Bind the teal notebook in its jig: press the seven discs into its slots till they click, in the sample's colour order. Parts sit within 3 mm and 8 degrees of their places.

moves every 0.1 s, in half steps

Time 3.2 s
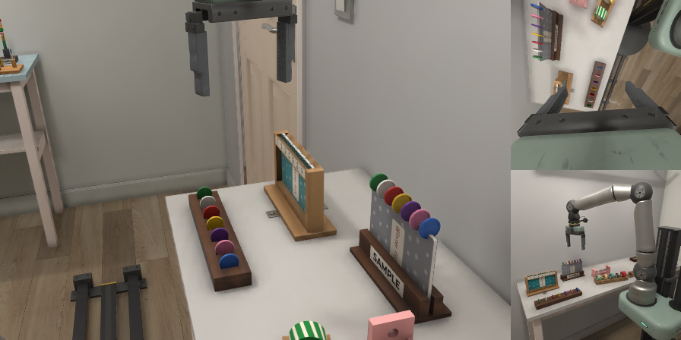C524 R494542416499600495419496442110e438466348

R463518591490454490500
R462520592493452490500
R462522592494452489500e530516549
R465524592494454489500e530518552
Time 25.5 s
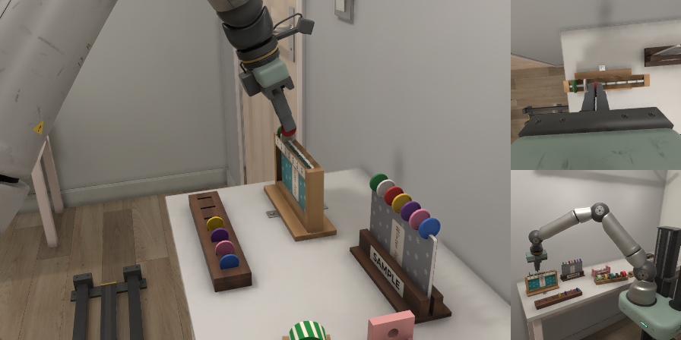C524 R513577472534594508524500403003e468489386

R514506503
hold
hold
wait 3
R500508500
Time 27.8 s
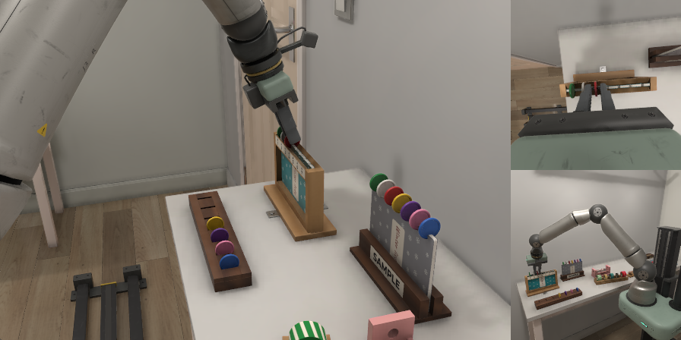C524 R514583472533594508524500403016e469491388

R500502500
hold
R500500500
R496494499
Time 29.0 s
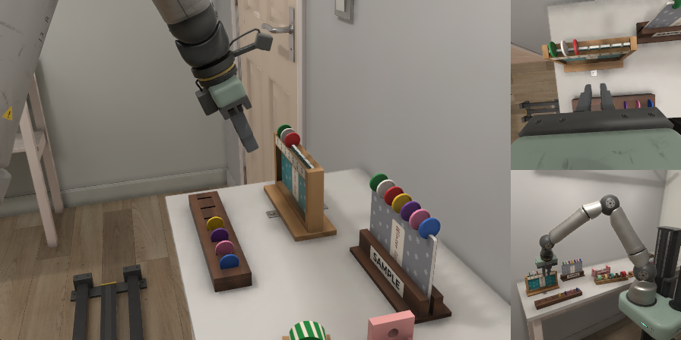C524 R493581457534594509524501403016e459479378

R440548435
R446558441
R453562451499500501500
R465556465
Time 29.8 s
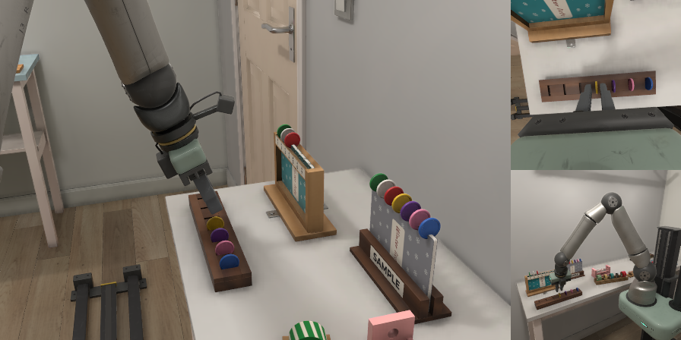C524 R480600443533594508524500403016e452477378

hold
hold
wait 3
R500508500e510504504
R500520500
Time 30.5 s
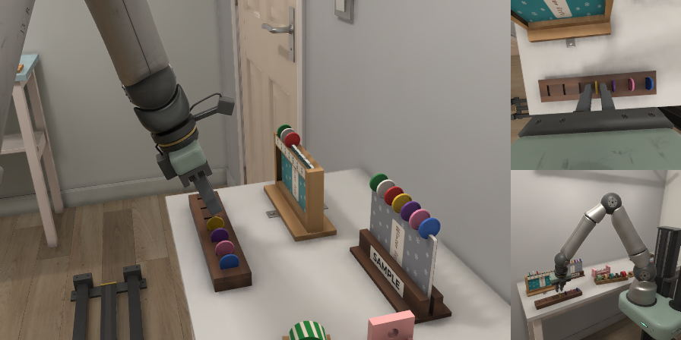C524 R480601443533594508523500403016e453478379

R501528501499500501500
R499528501
R500524500
R500516500
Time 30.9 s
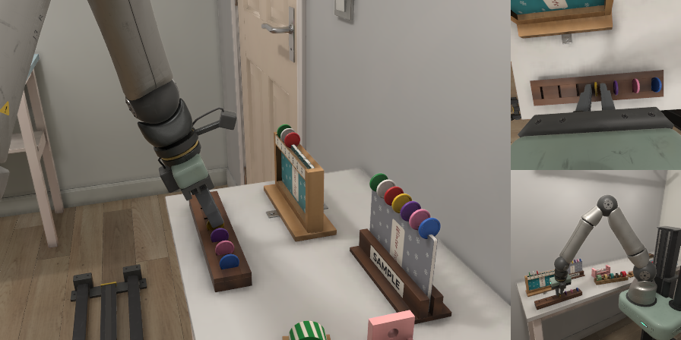C524 R480607443533594508523500403016e454480383

R500508500
hold
hold
R500500500500500500484
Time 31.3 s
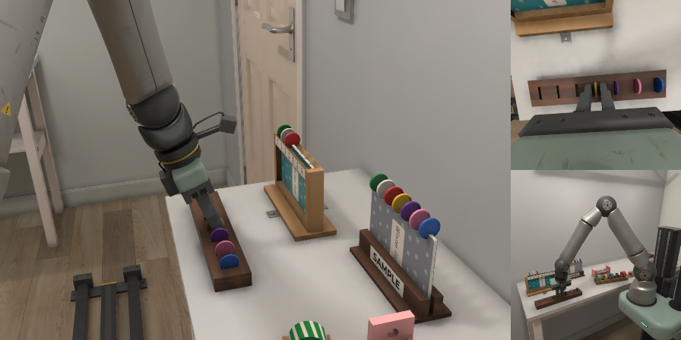C524 R480608443533594508524500403016e455481384

hold
hold
hold
R500498500
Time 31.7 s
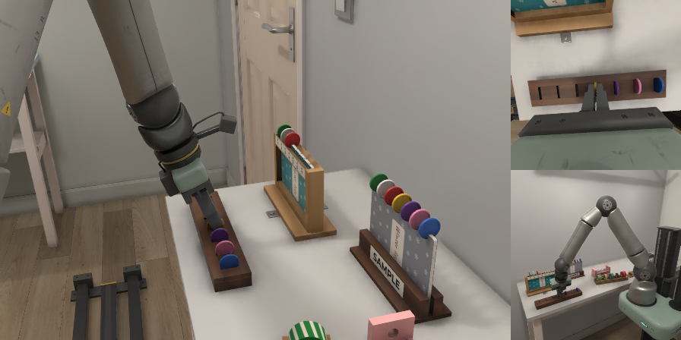C524 R480608443533594508524500403003e454481384

R500492500
R500484500
R503472500
R507456501
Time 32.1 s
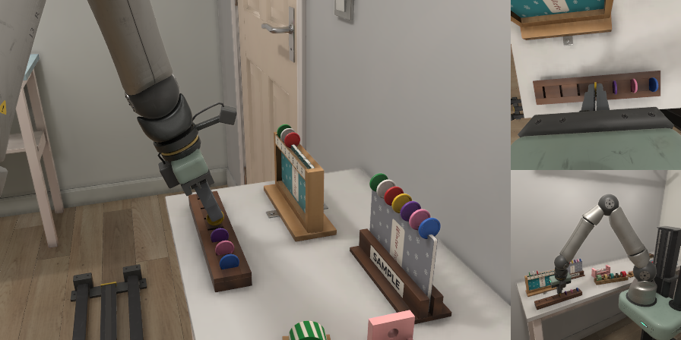C524 R480603443533594508524500403003e454479381

R518436510
R530422518
R542420531
R554424542e520500486
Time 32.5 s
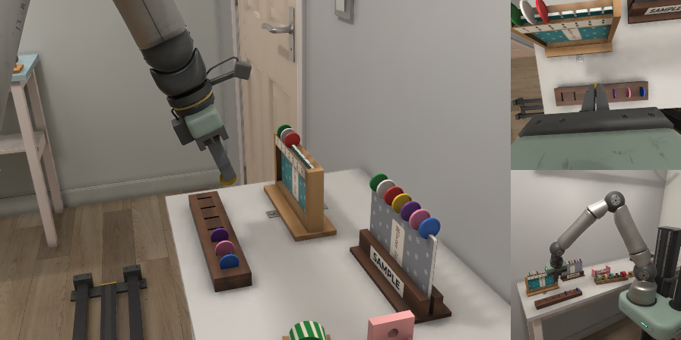C524 R488586449533594508524500403003e453476374

R564436552e531512503
R572448558
R579466559
R582482554
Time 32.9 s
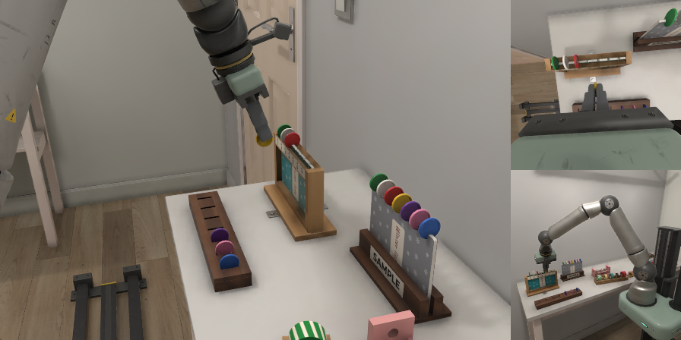C524 R504576461532594507523499403003e461480377

R572498541
R557508528
R538512515
R521508507
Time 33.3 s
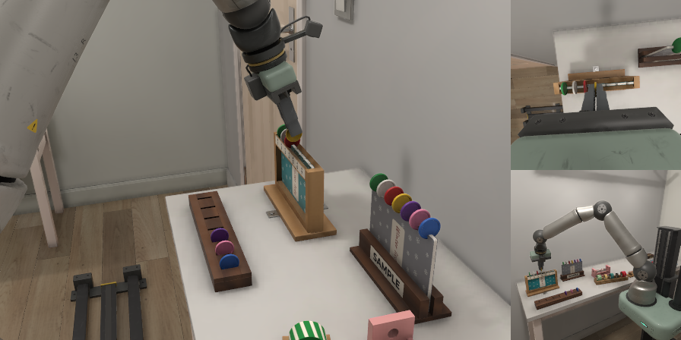C524 R515578466533594507523500403003e468486383

hold
hold
R500502500
hold
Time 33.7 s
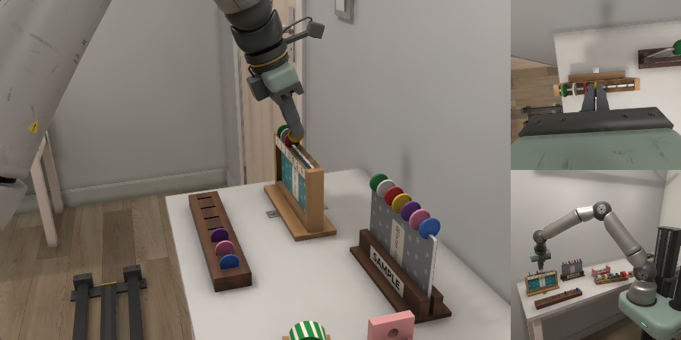C524 R516578466533594508524500403003e469487383

R500500500
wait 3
R500508500e507504499
R500518500
R500520500
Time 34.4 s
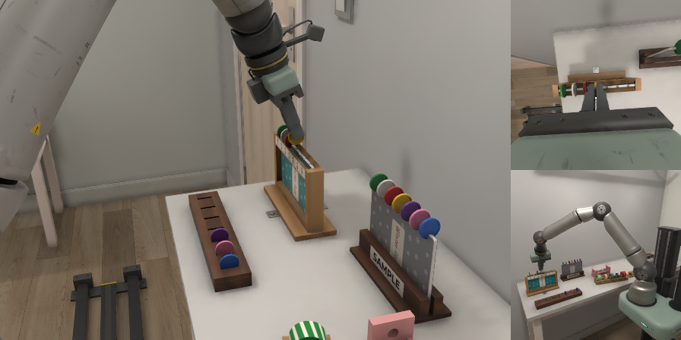C524 R516580466533594508524500403003e470488383

R497518500
R499516499
R500516500
R500516500
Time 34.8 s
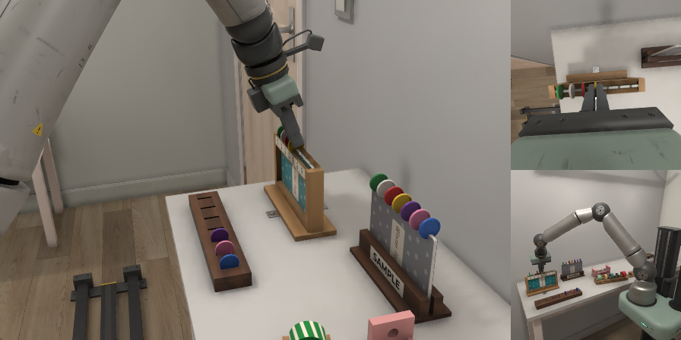C524 R515583466533594508523500403003e470488384

R499520499
R499522499
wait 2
R499512499
R500502500
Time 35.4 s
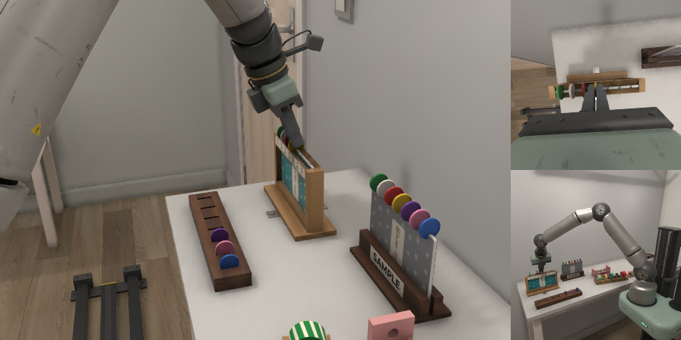C524 R515583466533594508524500403003e470488384

R499498499
R499494499
R499496499
R497500500500502503513
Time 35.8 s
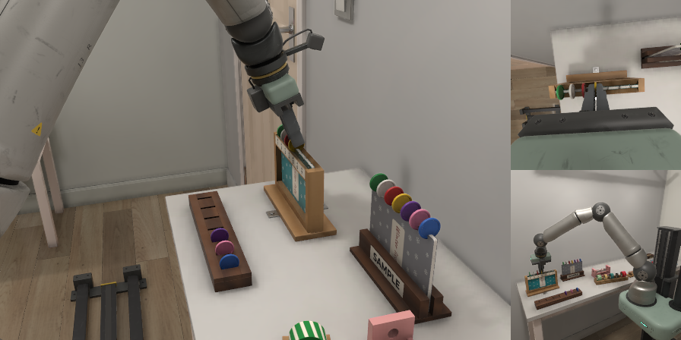C524 R516582466533594508524500403003e469488384

R499502501
R500502500500500500500
hold
R500498500
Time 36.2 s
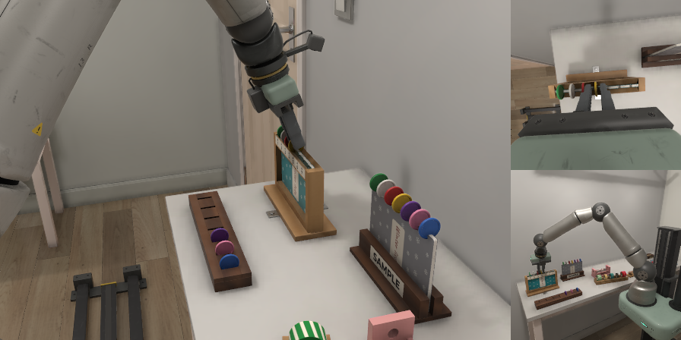C524 R515583466532594508523500403016e470488384

R496494499
R489488497
R479478496
R467470490
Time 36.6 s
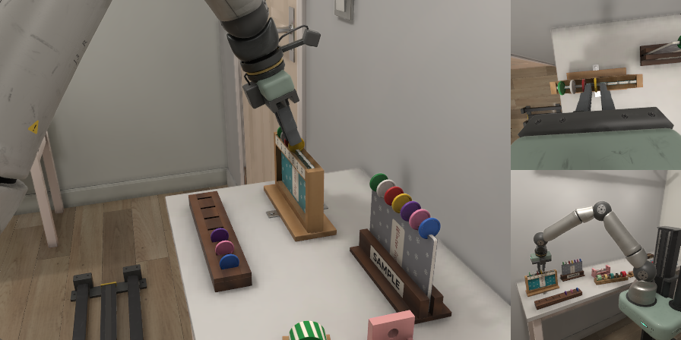C524 R513580466532594508523500403016e468487383

R452478472
R438494452e466462460
R433512436e463462455
R438526427e460464458
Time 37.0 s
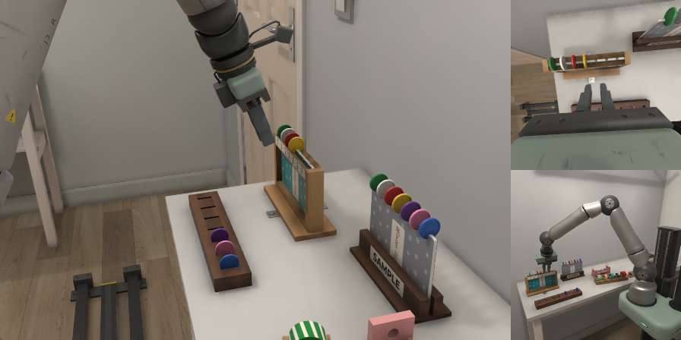C524 R500578456533594508523500403016e460479375

R440540424e462470465
R445548428e467478473
R449556435e476488484
R453560442e484494496
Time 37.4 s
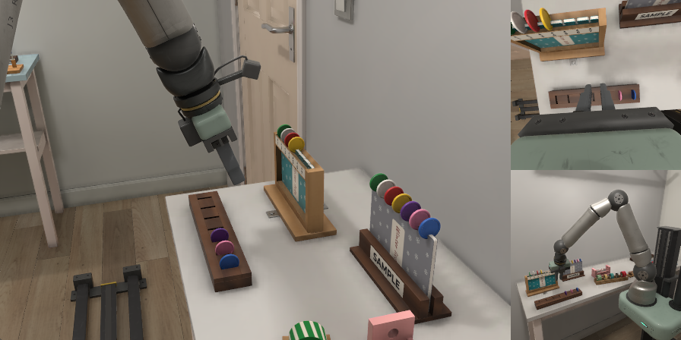C524 R488588440533594508523500403016e453474369

R466558458
R477550475
R486534489
R493518496
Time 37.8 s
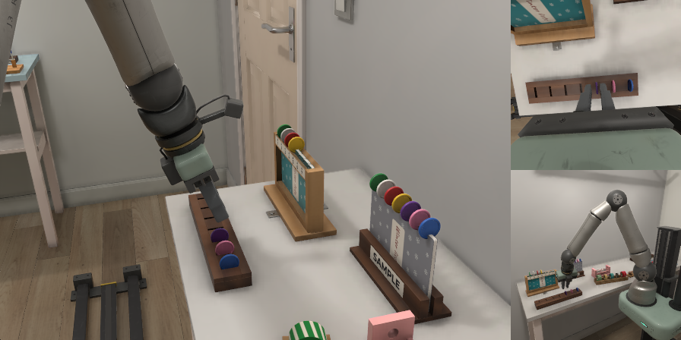C524 R482599434532594508523500403016e452474372

R499508499
hold
R499500501
hold
hold
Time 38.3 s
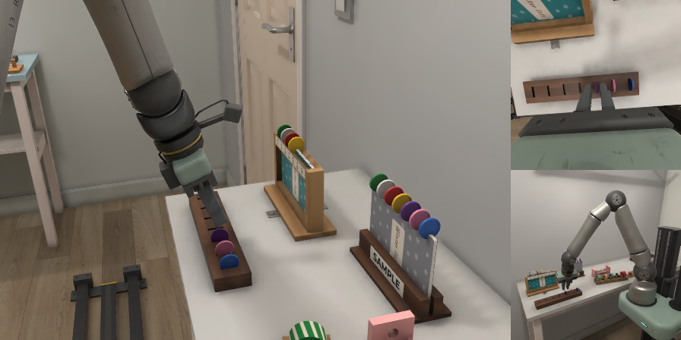C524 R482600434532594508523500403016e452475373

R500510500
R500520500
R500526500
R500528500
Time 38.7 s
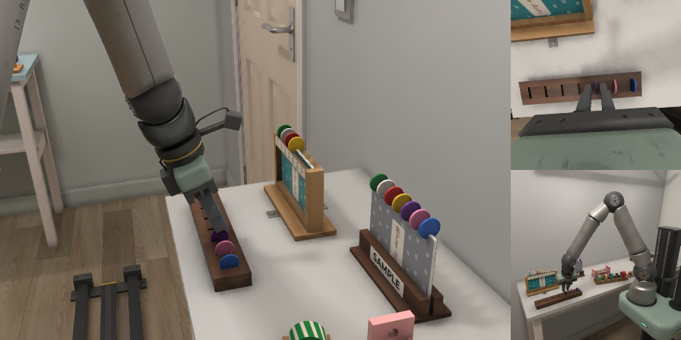C524 R482604434532594508523500403016e453476375

R500524500
R500516500
R500508500
hold
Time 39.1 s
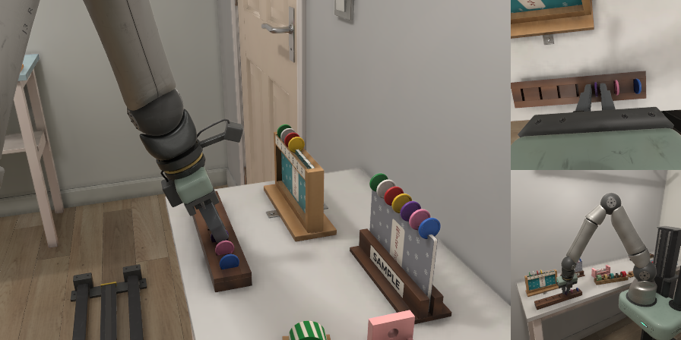C524 R482608434532594508523500403016e454478378

R500500500
R500500500500500500484
hold
hold
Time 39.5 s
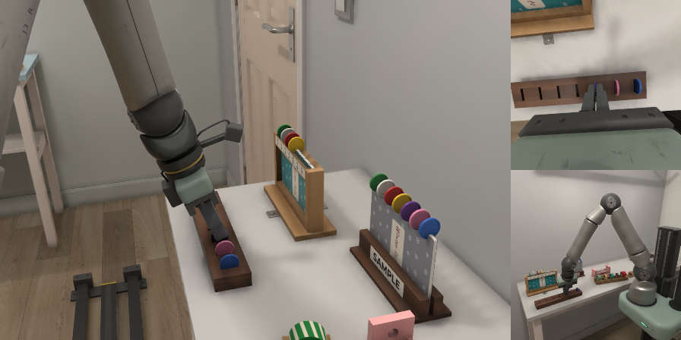C524 R482608434532594508523500403003e454478379

hold
hold
R500494500
R500484500
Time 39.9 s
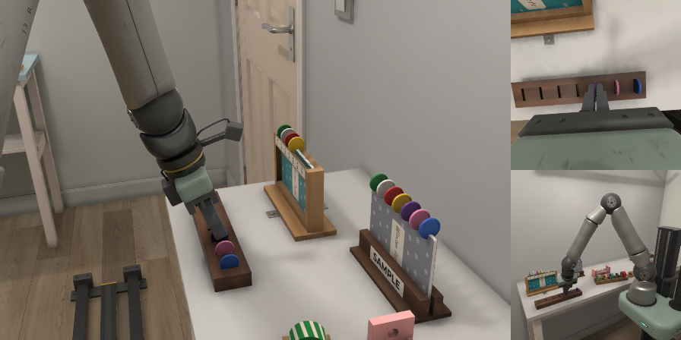C524 R482607434532594508523500403003e454478378

R503470500
R507456501
R518436510
R530422521
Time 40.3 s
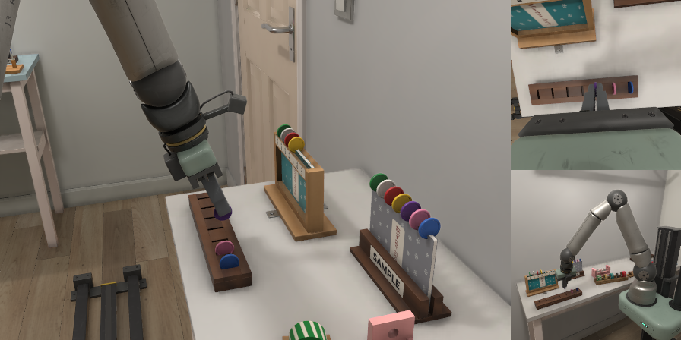C524 R485595435532594508523500403003e452474372

R542418537e508492472
R551424551
R561436561
R569450566
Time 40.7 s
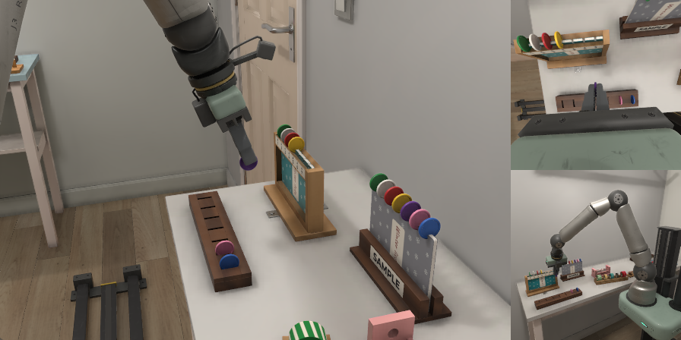C524 R497579447532594508523500403003e455474369

R576466568
R578482563
R571498548e550536532
R559510531
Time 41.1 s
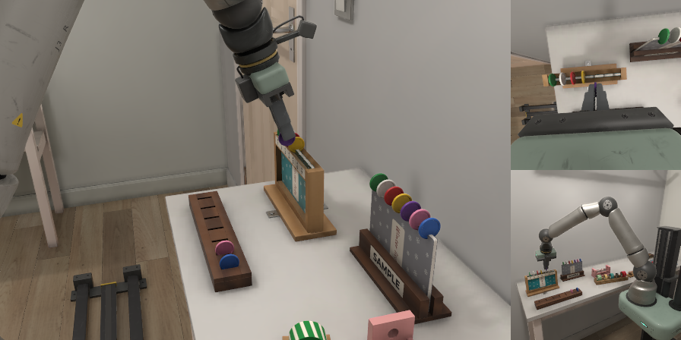C524 R513576459532594507523500403003e465482377

R540510517
R520506508
R507504501
hold
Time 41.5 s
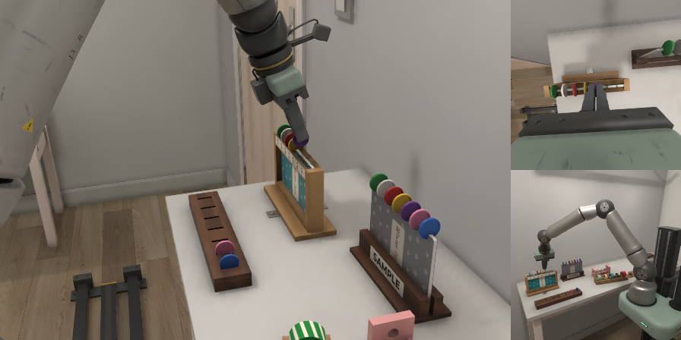C524 R517578461532594508523500403003e469485379

hold
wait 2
R500508500
R500516500
R500520500
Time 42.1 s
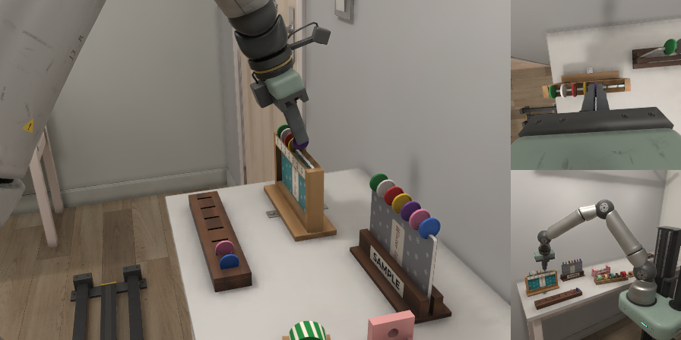C524 R517580461532594508523500403003e469485380

R500520500
R499518501
R499516501
R497514500
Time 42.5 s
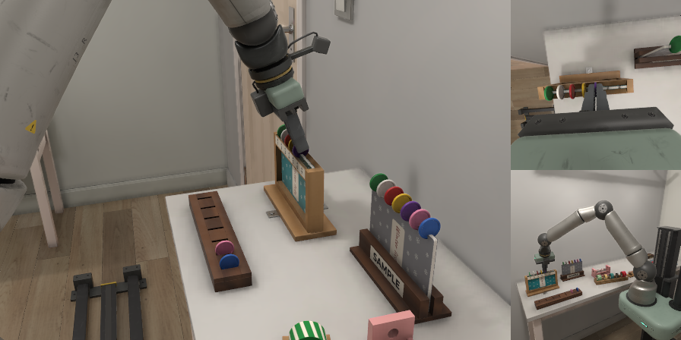C524 R517583461533594508523500403003e470486381

R497520500
R497522500
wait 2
R500512500
R500502500
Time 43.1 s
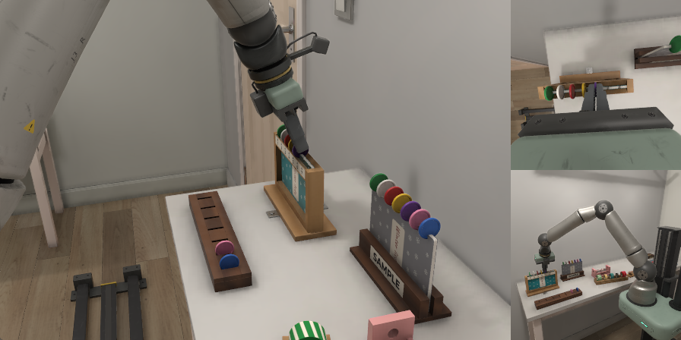C524 R517583461533594508523500403003e469486381

R500496500500500503500
R497494500500500503500
R497498500
R497502500499500501513
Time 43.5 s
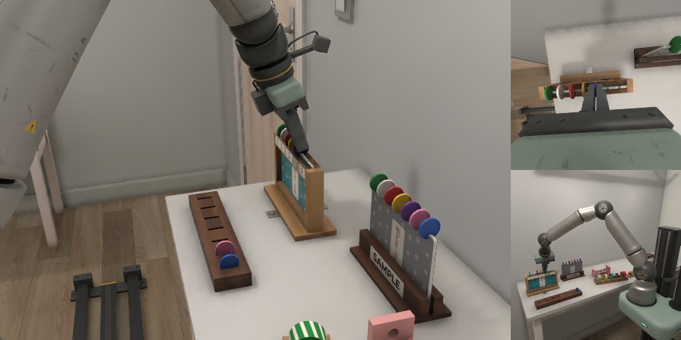C524 R517582461532594508523500403003e469486381

hold
R500502500
hold
hold
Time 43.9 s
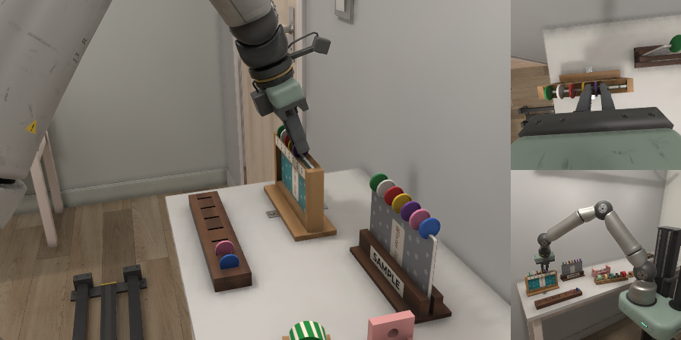C524 R517583461532595507523500403016e470486381

R496494499
R489486497501500499500
R479476496
R467472490
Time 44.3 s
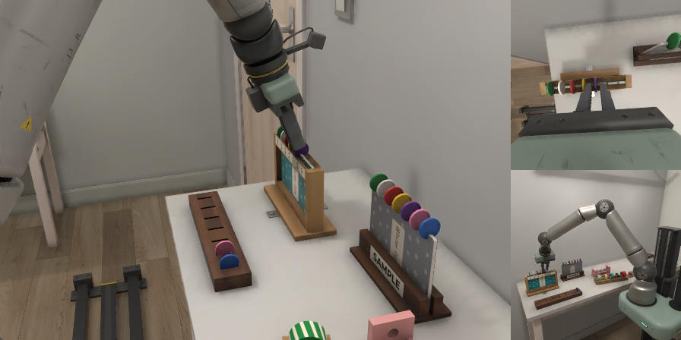C524 R514580460532594508523500403016e467484379

R452478469
R441492446e463464458
R438510429
R442528419499500501500
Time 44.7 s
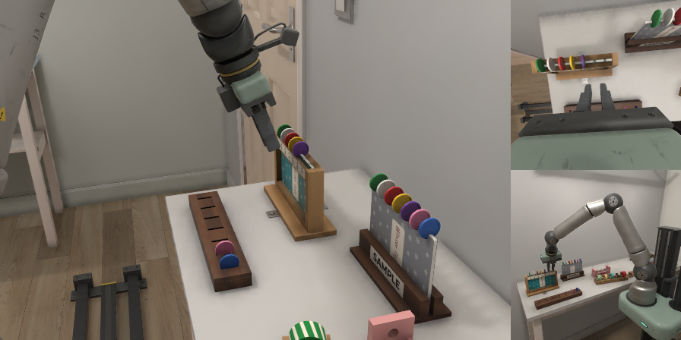C524 R502578450532594508523500403016e459476371

R443538418
R448546419
R450556425
R455560435
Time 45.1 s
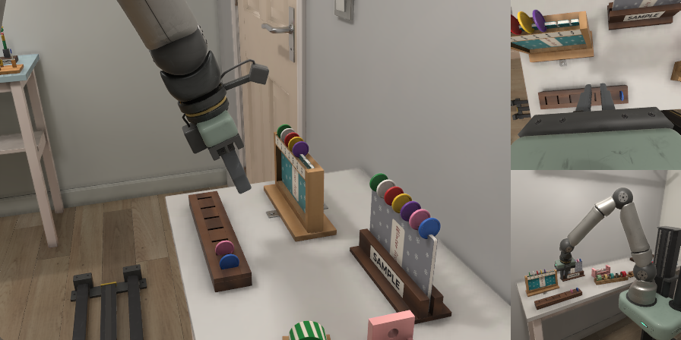C524 R490588432532594508523500403016e451471364

R466558452
R476550470
R486536486
R492520494
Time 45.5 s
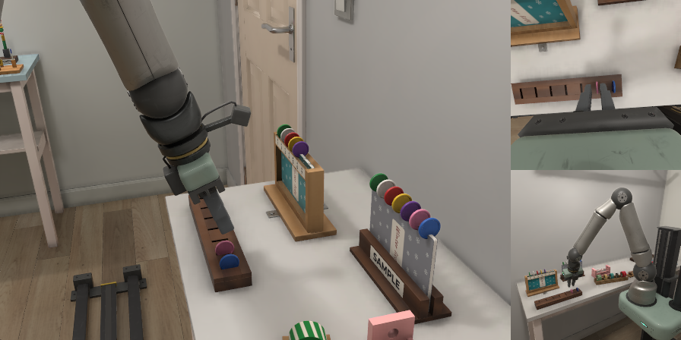C524 R485599425532595508523500403016e450472367

R497510497
hold
hold
hold
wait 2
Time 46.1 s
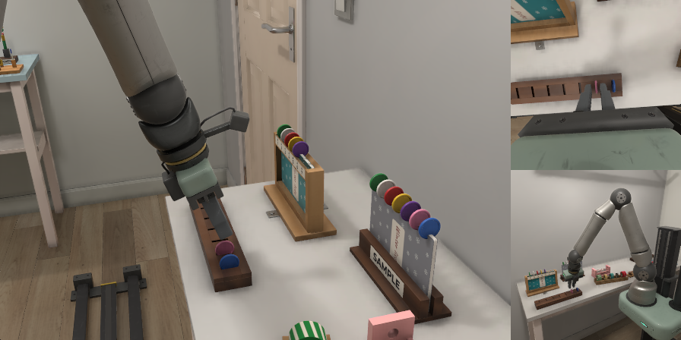C524 R484600424532595507523500403016e450472368

R500510500
R500520500e517508511
R500526500e518510516
R501528499e513512521
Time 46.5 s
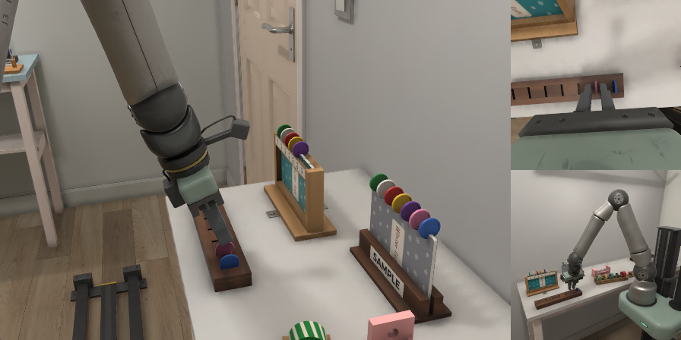C524 R484604424532595507523500403016e453474370

R500524500e506510520
R500516500e503506514
R500508500
hold
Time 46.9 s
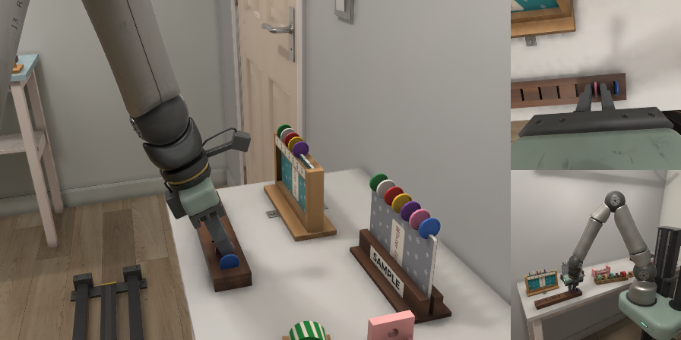C524 R484608424532595507523500403016e454475373

hold
R500500500500500500484
hold
hold
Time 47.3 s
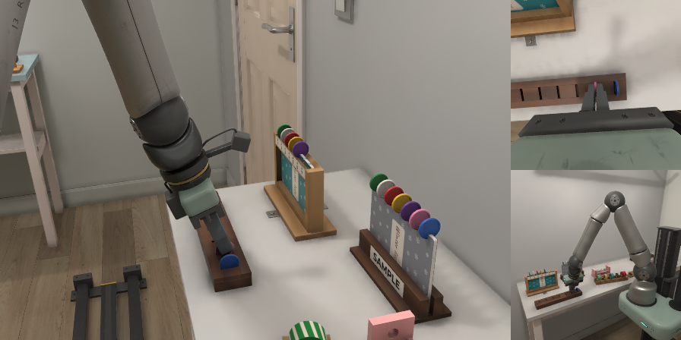C524 R484608424532595507523500403003e454475373

hold
R500498500
R500492500
R500484500
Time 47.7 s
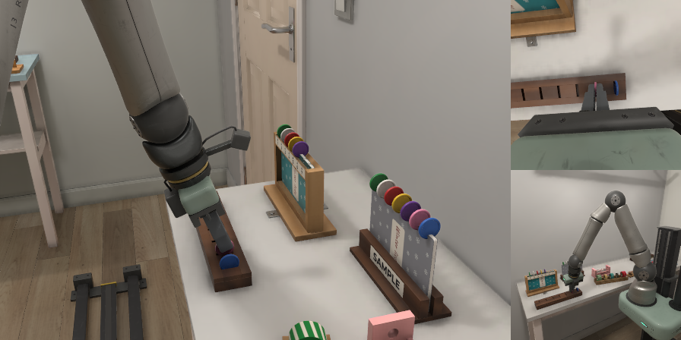C524 R484606424532595507523500403003e453475373

R503472500
R508458503
R516440510
R523430520
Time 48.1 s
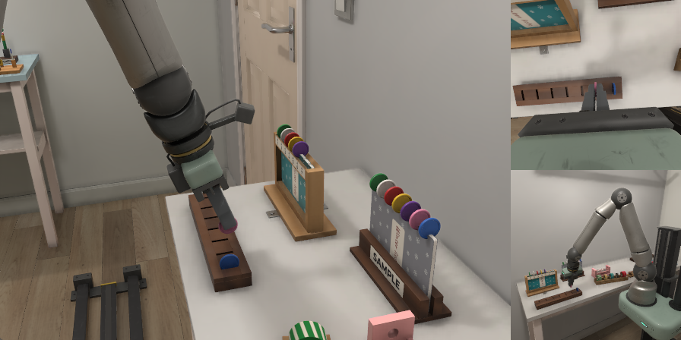C524 R487596426532595508523500403003e451472366

R533428532
R540432545
R547440555
R551448562
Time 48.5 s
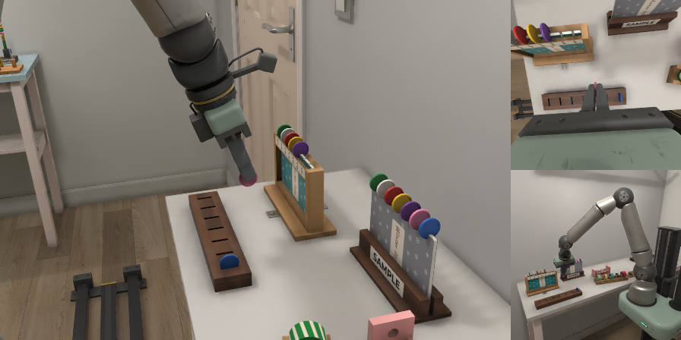C524 R496581436531595507523500403003e452471363

R555460566e542520525
R560470565500500500500
R565484562
R564496555
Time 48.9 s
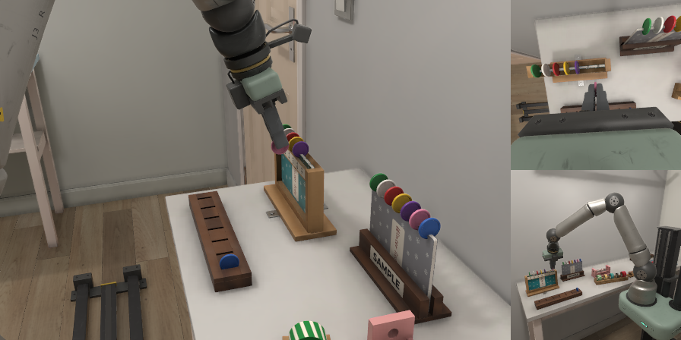C524 R509576450531595507523500403003e461477370

R557506539
R544510524
R527508513
R514506506
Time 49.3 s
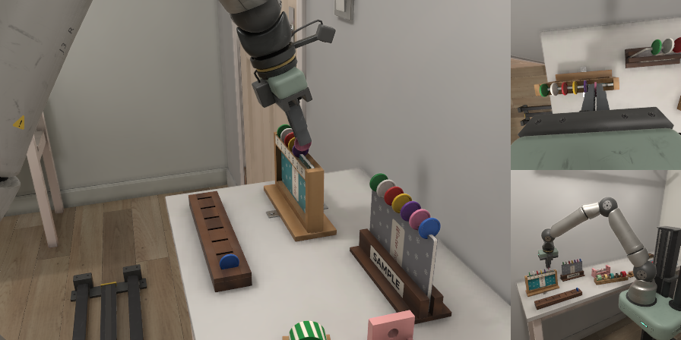C524 R518577455531595507523500403003e468482376

R507502501
R503500500
hold
hold
hold
